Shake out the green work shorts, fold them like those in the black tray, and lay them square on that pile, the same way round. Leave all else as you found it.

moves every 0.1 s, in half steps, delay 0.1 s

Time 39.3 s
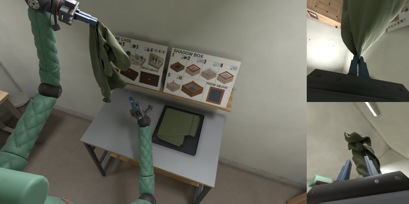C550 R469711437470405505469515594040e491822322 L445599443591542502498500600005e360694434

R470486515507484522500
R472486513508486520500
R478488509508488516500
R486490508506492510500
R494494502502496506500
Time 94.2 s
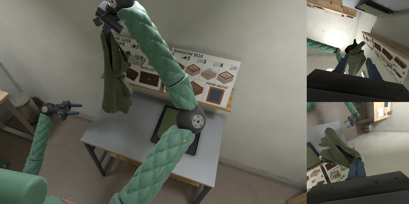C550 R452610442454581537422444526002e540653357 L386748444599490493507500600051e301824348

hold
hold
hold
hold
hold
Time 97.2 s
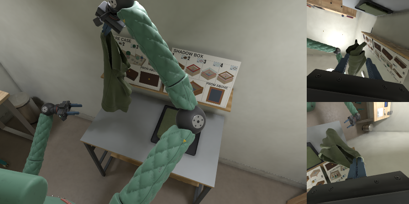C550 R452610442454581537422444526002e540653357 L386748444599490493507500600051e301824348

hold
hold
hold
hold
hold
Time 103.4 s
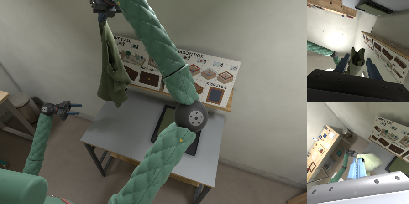C550 R450597443454581537585527546002e536633347 L386748444599490493507500600051e301824348

R500490496486524512500
R502490496488522510500
R502490496490518508500
R502492494492516508500
R502492494494512506500
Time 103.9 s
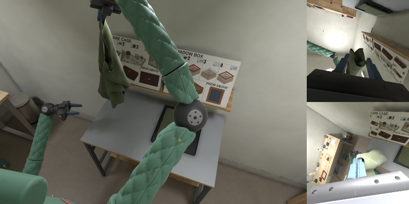C550 R449596443454581537589538526002e535631346 L386748444599490493507500600051e301824348

R502492494496510504500
R502494496
R502498496500502502500
R502498496
hold
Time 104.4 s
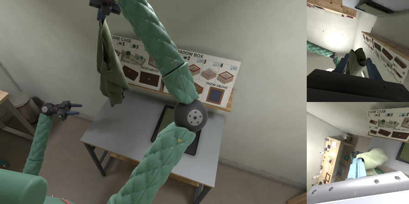C550 R449595443454581537589540522002e535631346 L386748444599490493507500600051e301824348

hold
hold
R502494494
R504494494
hold
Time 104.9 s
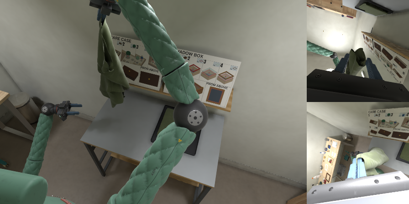C550 R450595443454581537589540522002e535631346 L386748444599490493507500600051e301824348

hold
hold
hold
hold
hold
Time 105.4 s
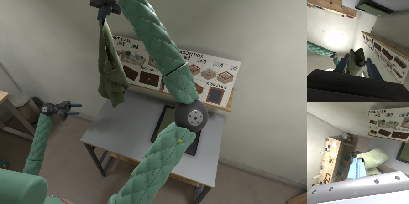C550 R450595443454581537589541522002e535631346 L386748444599490493507500600051e301824348

hold
hold
hold
hold
hold
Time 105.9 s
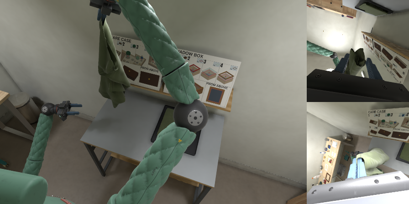C550 R450595443454581537589540522002e535631346 L386748444599490493507500600051e301824348

hold
hold
hold
hold
hold
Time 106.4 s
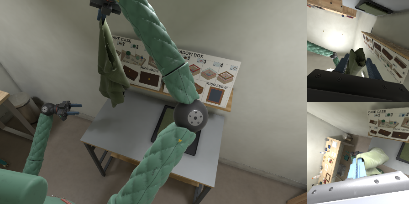C550 R450595443454581537589540522002e535631346 L386748444599490493507500600051e301824348

hold
hold
hold
hold
hold
hold
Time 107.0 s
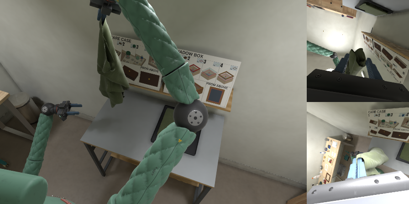C550 R450595443454581537589541522002e535631346 L386748444599490493507500600051e301824348

hold
hold
hold
hold
hold
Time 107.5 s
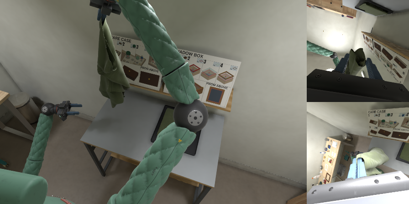C550 R450595443454581537589540522002e535631346 L386748444599490493507500600051e301824348

hold
hold
hold
hold
hold
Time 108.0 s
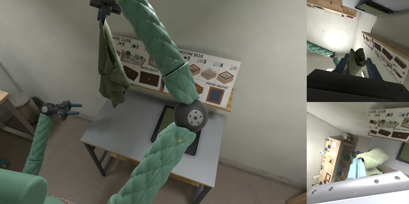C550 R450595443454581537589540522002e535631346 L386748444599490493507500600051e301824348

hold
hold
hold
hold
hold
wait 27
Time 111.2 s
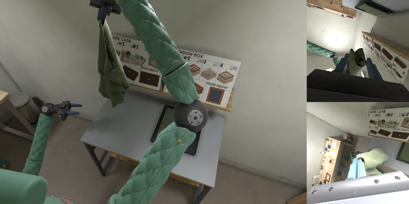C550 R450595443454581537589540522002e535631346 L386748444599490493507500600051e301824348

hold
hold
hold
hold
hold
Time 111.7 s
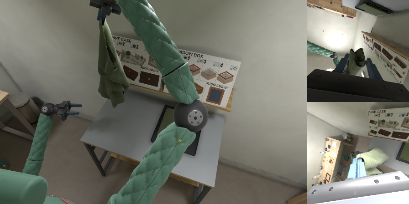C550 R450595443454581537589540522002e535631346 L386748444599490493507500600051e301824348

hold
Le496494508
Le472486509
Le444474511
Le430466512
Le428460514
Le432458516
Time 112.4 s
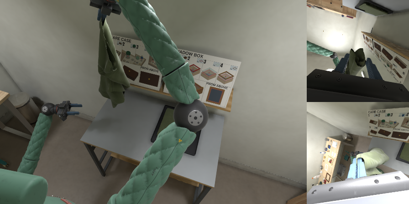C550 R449595443454581537589540522002e536631346 L386748444599490493507500600051e287818349

Le434456516
Le436454516
Le438454519
Le444452519
Le445450521
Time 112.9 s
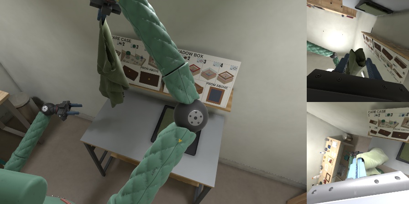C550 R450595443454581537589541522002e536631346 L386748444599490493507500600051e269806351

Le449450521
Le453450521
Le455448521
Le459448521
Le461450523
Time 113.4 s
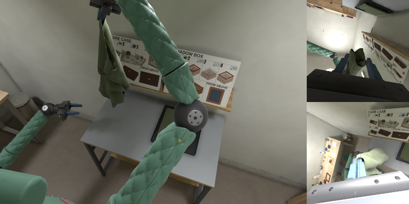C550 R450595443454581537589540522002e536631346 L386748444599490493507500600051e255793355

Le467452523
Le471452521
Le473450521
Le473452521
Le477454523
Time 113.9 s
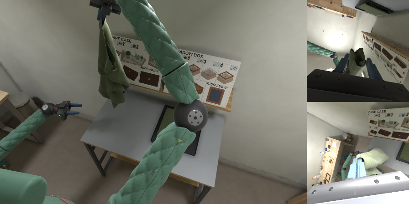C550 R450595443454581537589540522002e536631346 L386747444599490494506500600051e246779358

Le479454524
Le483456522
Le485458522
L504496496e494474516
R502496494500504500500 L508496494502496498500e508506506
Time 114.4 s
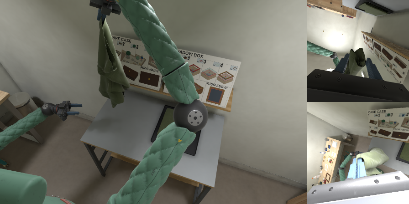C550 R450595443454581537589540522002e536631346 L386748444599490494507500600051e240767362

R504496494500508500500 L516494492502492494500e522540495
R504496494500510500500 L522496491504488490500e536568487
R504494494500512502500e494494498 L528494491504486488500e547582479
R502496494502516502500 L532494489506484488500e553584477
R504494494502520500500 L532492489506482488500
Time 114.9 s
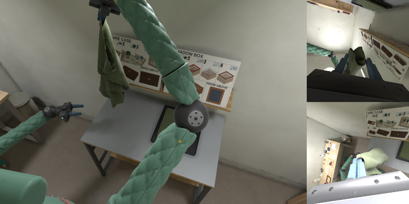C550 R450595442457581541590541513002e537629343 L392747443598482503496496600051e247781357

R504496494500522500500 L530492489506482488500
R504496494500522500500 L528494491504484486500
R502496494500526500500 L530494491504484486500
R504496494500528500500 L530494491506482486500
R504494494500528500500 L530494491506482488500
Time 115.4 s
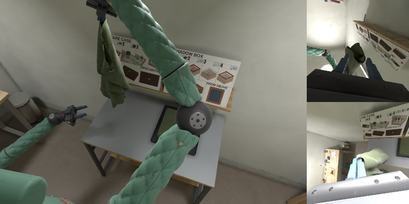C550 R450595442466581548591541496002e537624339 L399746441595472515482493598051e257796351

R506496494502528500500 L530494489504482488500e554558481
R504496492502528500500 L530492489506484486500e558558481
R504496492500528500500 L528494489506484486500e567562478
R504496494500528500500 L528494489506482486500
R504496494500528500500 L528494489504482488500
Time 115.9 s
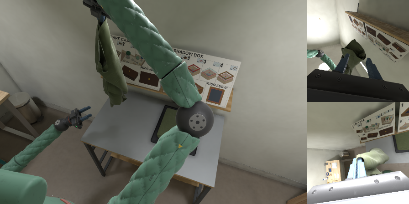C550 R451595442480581555587541472002e535620335 L407745439586459529465491593051e271811344

R504496494502528500500 L528494489504482488500
R504494492502528500500 L528494491506484488500
R504496492500528500500 L530494489506484486500
R506496492500528500500 L528494489506482486500
R504496494500528500500 L528494489504482486500
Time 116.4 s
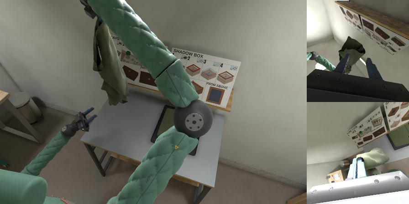C550 R452595441494581559577541451002e532615332 L414744436576448539451492587051e293826333

R504496494500528500500 L528494489504482486500
R502496494500528500500 L528494489506484488500e615544451
R504496492500526500500 L528496487506484488500e621538445
R504494492502526500500 L526494489506482486500e627532441
R502496494500524498500 L526494489504482486500e640528435
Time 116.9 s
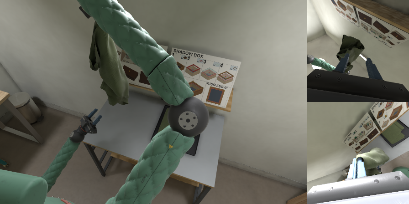C550 R453595440507581558565541436002e528609330 L420744434565439546439494579051e322837318

R502496494500520498500 L528494487504484486500e646520433
R500496494500518500500 L526494487504484488500e646510435
R502496494502516500500 L526494489506484488500e642500437
R500496496500512500500 L522496491504486490500e619494449
R498496496500508500500 L516496490504488490500e587492464
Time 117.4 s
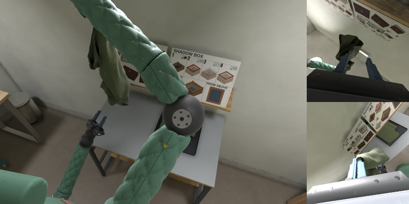C550 R454595440517581557553541426002e524606329 L427743432550430551427498569051e356839300

R496496496500506500500 L508498494e550494483
Le520498498
R492496498
hold
hold
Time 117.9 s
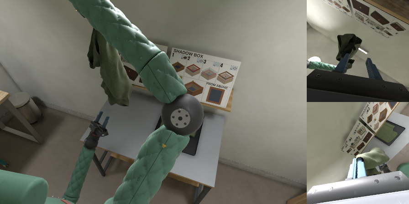C550 R453595440519581556551540424002e523606329 L429743431546428552425500566051e362838297

hold
hold
R494496498 L496496498
R492496498 L494496498
L494498500
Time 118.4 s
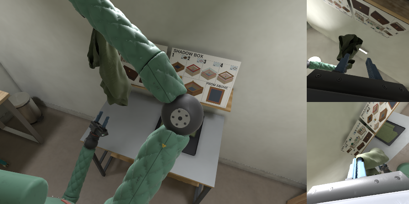C550 R454595440519581556551541424002e523606329 L429743431546428552425500566051e361838297

R494496498
hold
hold
hold
hold
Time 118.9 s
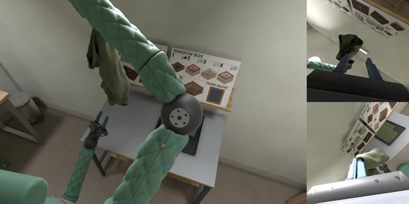C550 R453595440519581556551540424002e523606329 L429743431546428552425500566051e361838297

hold
hold
hold
hold
hold
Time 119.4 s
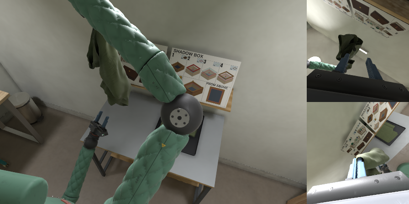C550 R453595440519581556551540424002e523606329 L429743431546428552425500566051e361838297

hold
hold
hold
hold
hold
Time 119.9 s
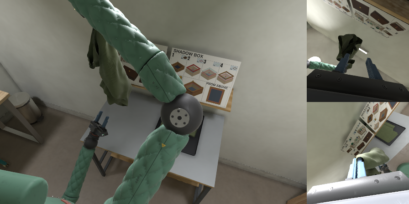C550 R453595440519581556551540424002e523606329 L429743431546428552425500566051e361838297

hold
hold
hold
hold
hold
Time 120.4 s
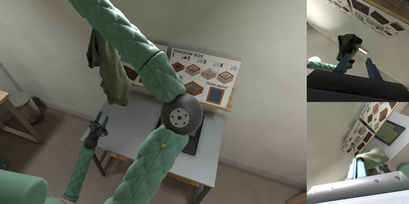C550 R453595440519581556551540424002e523606329 L429743431546428552425500566051e361838297

hold
hold
hold
hold
hold
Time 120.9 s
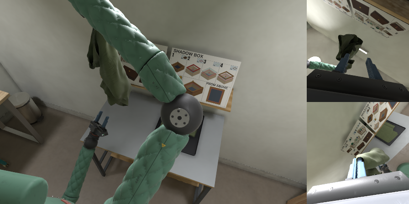C550 R453595440519581556551540424002e523606329 L429743431546428552425500566051e361838297

hold
hold
hold
hold
hold
hold
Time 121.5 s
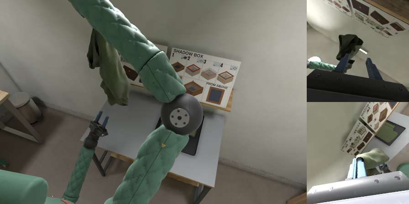C550 R453595440519581556551540424002e523606329 L429743431546428552425500566051e361838297

hold
hold
hold
hold
hold
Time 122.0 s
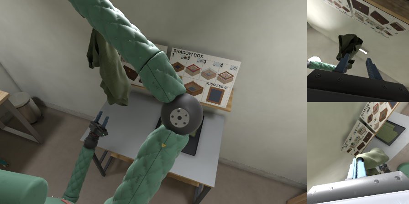C550 R453595440519581556551540424002e523606329 L429743431546428552425500566051e361838297

hold
hold
hold
hold
hold
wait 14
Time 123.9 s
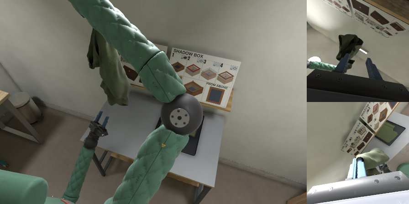C550 R453595440519581556551540424002e523606329 L429743431546428552425500566051e361838297

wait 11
L498496498
L498492496500500502500
L498488494498500504500
L498482492496500510500
L500478492494502514497
L500474492494502516500
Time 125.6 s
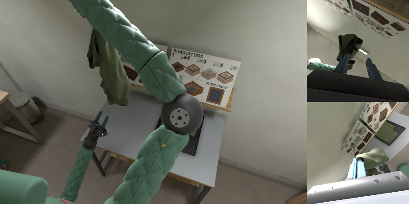C550 R453595440519581556551541424002e523606330 L429740430550433554425497566051e349840304

L500474492494502516500
L502472492494500516500
L504472492494500518500e351458634
L508470494494502518500e361442643
L508472494494502518497e368428645
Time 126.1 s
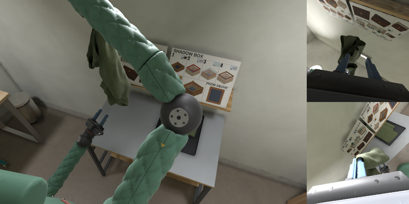C550 R453595440519581556551540424002e523606329 L430734429559443557426491567048e313832334

L506474496494500518500e389420637
L508470496494498518500e405414632
L510470500494498516500e433416620
L514470502492498516500e451418611
L516474506490496516500e472426599
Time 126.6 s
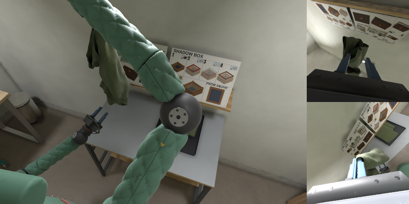C550 R452595440519581556551540424002e523606329 L432728429566455561427484567045e291812365

L518472510490494514496e490434590
L520474514490494514500e502442578
L520476516488494512500
L516480512490496508500
L510486508494496506500
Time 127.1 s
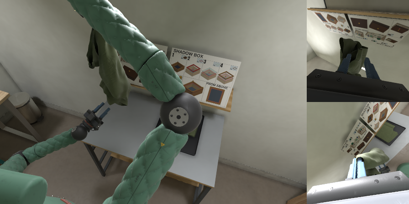C550 R452595440519581556551540424002e523606329 L436722433567469568426482565041e291798383

L506490502
hold
hold
hold
hold
L502498498
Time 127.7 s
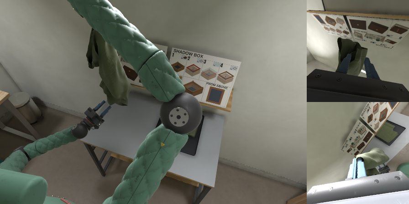C550 R452595440519581556551540424002e523606329 L437721434566472569425482564041e292797385

L504498498
hold
L504496496
hold
hold
L504496500
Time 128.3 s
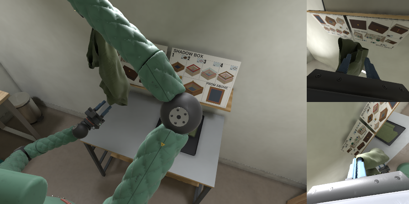C550 R452595440519581556551540424002e523606329 L437721434566472569425482564041e292797385

L506494502
L510492508
L514490512
L518490514
L518490514
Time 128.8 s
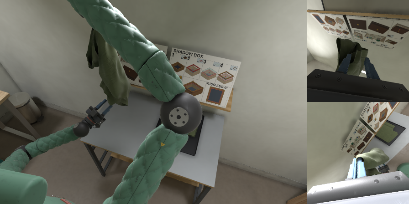C550 R452595440519581556551540424002e523606329 L439720437566472569425482564041e295796388

L516490516e522498515
L516488516e522498515
L516490514e520498514
L516490512e518494514
L512492510e514496510
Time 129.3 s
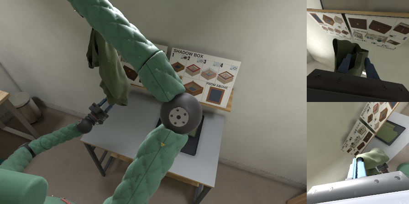C550 R452595440519581556551540424002e523606329 L444718442566472569425482564041e299795391

L510492506
hold
L502496498
hold
hold
L502498498500500500490
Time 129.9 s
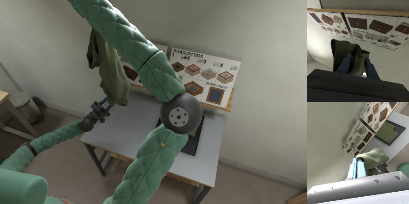C550 R452595440519581556551540424002e523606329 L445717443566472569425482564041e300794392

hold
hold
hold
L502496496500500500490
hold
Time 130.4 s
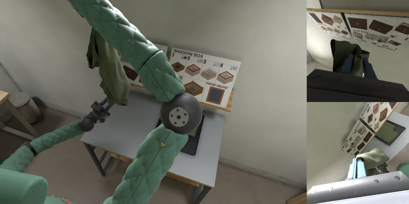C550 R453595440519581556551540424002e523606329 L445717443566472569425482564021e300794392

L502496498500500500490
hold
L502496498500500500497
hold
L502496498500500500495
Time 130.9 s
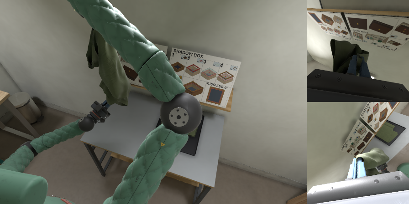C550 R452595440519581556551540424002e523606329 L445717444566472569425482564009e300794393

L502498498500500500495
hold
hold
L500496496
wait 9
R506496494 L502494496502504498500e496496502
R510496492500498500500 L500490494502506496500e488490504
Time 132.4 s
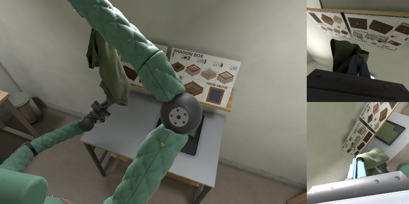C550 R453595440519581556551540424002e523606329 L445717444567471569426483565009e300794393

R518498488498496500500 L498486492504510492500e484488504
R524500487498494500500 L498484490504514488500e482492500
R532500485498492498500 L496480488506518486500e480492498
R536500483498490498500 L496474486508520484500e480492496
R536504481496490498500 L494470486510522482500e486500494
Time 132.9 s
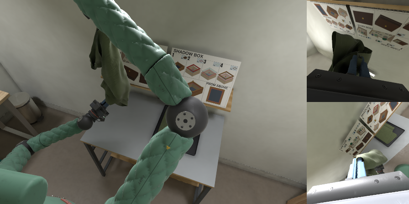C550 R459596438517582555556538427002e529608327 L444713442571461559433487573009e294791393

R536506481496490498500 L494470484510522482500e498512488
R536506483496490498500 L492468484510522482500
R536506483498490498500 L492466486512522484500
R536508483496488498500 L492464484514522484500
R536510483496488498500 L492460482514522486500
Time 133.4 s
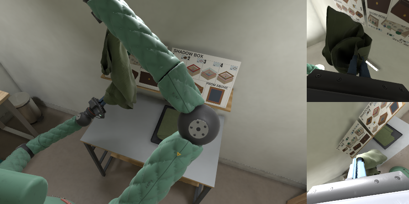C550 R468599434513583554564535431002e537613323 L442705439574446539447488584009e297798387

R536510483496488498500 L490458482516522488500
R534510483498488498500e530522493 L488452484518522488500
R532512483498486498500e530522493 L486450482522520493500
R530512483498486498500 L488444482524516499500
R528514485498486498500 L488444484526510505500
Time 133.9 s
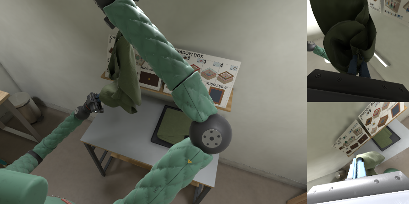C550 R477602431508584553572532438002e545617319 L439694435575436516461476589008e306804384

R524514487498486496500 L488444486528504507500
R522514489498486496500 L488448486528500511500e477446547
R520512486498486496500 L490450486528496513500e465434551
R518514486498486498500 L490452488526494513500e459426551
R516514488498486498500 L492454488526492513500e463428545
